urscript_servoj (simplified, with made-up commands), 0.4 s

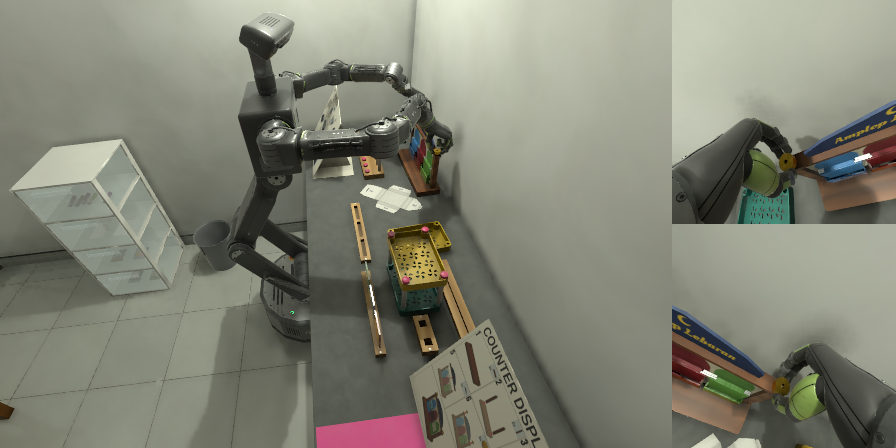R joints 94 16 -98 77 61 -70 71, 616 -31 205, -1 0 -100, 100 -5 -1, 20, tips 15 29 124, 23 64 124, 6 65 125, -10 40 59, -21 39 54. L joints 78 47 -73 90 52 -76 56, 607 267 209, 0 0 -100, -98 -21 0, 21, tips 16 -30 124, 23 -65 124, 6 -65 125, -10 -40 61, -21 -40 55. Torso joints 451. Base. Camera 188 -1118 925, 1 72 -69, 99 -9 -8
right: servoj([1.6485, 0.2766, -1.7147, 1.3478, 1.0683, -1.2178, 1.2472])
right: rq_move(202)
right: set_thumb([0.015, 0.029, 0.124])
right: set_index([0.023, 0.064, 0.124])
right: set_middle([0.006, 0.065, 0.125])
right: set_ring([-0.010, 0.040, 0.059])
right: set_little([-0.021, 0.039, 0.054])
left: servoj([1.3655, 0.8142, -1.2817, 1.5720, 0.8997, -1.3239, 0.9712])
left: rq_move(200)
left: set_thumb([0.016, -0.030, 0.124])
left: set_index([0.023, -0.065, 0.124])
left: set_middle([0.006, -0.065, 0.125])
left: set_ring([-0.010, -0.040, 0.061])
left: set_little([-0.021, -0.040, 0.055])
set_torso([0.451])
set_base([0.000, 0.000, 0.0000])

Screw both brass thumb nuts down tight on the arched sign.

right: servoj([1.6469, 0.0308, -1.7356, 1.0648, 1.0800, -1.5922, 1.7576])
right: rq_move(242)
right: set_thumb([0.016, 0.044, 0.119])
right: set_index([0.023, 0.059, 0.123])
right: set_middle([0.006, 0.056, 0.122])
right: set_ring([-0.010, 0.041, 0.057])
right: set_little([-0.021, 0.041, 0.051])
left: servoj([1.3275, 0.8776, -1.2079, 1.4224, 1.3604, -1.0641, 0.0548])
left: rq_move(241)
left: set_thumb([0.016, -0.044, 0.120])
left: set_index([0.023, -0.060, 0.123])
left: set_middle([0.006, -0.057, 0.122])
left: set_ring([-0.010, -0.041, 0.057])
left: set_little([-0.021, -0.041, 0.052])
set_base([0.000, 0.000, 0.0001])
